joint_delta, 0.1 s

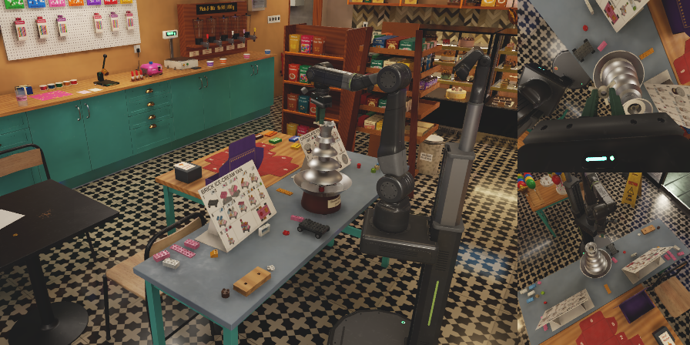R joints 25 15 72 1 93 115, 420 -240 503, 1 1 -100, 64 -76 0, 20. Torso joints 531. Base. Camera 130 1670 1093, 27 -87 -41, -96 -29 0

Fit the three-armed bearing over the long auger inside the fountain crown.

R576542432500527480494
